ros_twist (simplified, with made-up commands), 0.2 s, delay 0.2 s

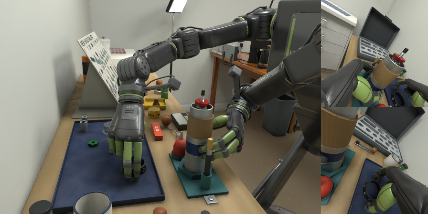R 645 -51 23, 0 -1 -100, 53 85 -1, 68, tips 15 5 124, 24 88 126, 6 89 125, -10 40 66, -21 39 60. L 519 24 75, 90 -23 -37, -24 -97 0, 47, tips 15 -16 124, 24 -79 126, 6 -79 126, -10 -43 56, -22 -42 50. Base. Camera 859 405 350, -49 -80 -35, -86 51 3

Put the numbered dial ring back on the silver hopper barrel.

right_twist: {linear: {x: 0.000, y: 0.000, z: 0.000}, angular: {x: 0.00, y: 0.00, z: 0.00}}
right_gripper: {position: 0.058}
right_thumb: {thumb_x: 0.001, thumb_y: 0.024, thumb_z: 0.000}
right_index: {index_x: 0.000, index_y: -0.005, index_z: 0.000}
right_middle: {middle_x: 0.000, middle_y: -0.011, middle_z: -0.001}
right_ring: {ring_x: 0.000, ring_y: -0.001, ring_z: -0.007}
right_little: {little_x: -0.002, little_y: 0.000, little_z: -0.006}
left_twist: {linear: {x: 0.000, y: 0.000, z: 0.000}, angular: {x: 0.00, y: 0.00, z: 0.00}}
left_gripper: {position: 0.033}
left_thumb: {thumb_x: 0.000, thumb_y: 0.000, thumb_z: 0.000}
left_index: {index_x: 0.000, index_y: 0.000, index_z: 0.000}
left_middle: {middle_x: 0.000, middle_y: 0.000, middle_z: 0.000}
left_ring: {ring_x: 0.000, ring_y: 0.000, ring_z: 0.000}
left_little: {little_x: 0.000, little_y: 0.000, little_z: 0.000}
cmd_vel: {linear: {x: 0.000, y: 0.000}, angular: {z: 0.00}}
